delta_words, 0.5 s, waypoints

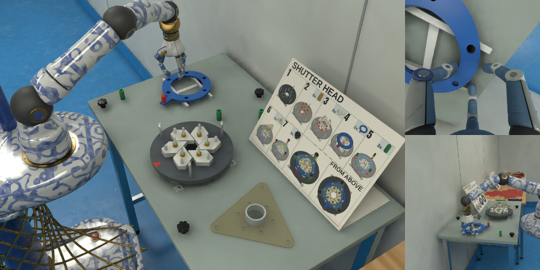R -144 973 1385, 3 100 -6, -45 6 89, 51, tips 0 -39 147, 27 15 147, -27 15 147. Base. Camera 994, -3 69 73, 100 4 0

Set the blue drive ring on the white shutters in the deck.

R right 2 away 1 cw 1 close 11t500500500i491496500m507496500 B500500500
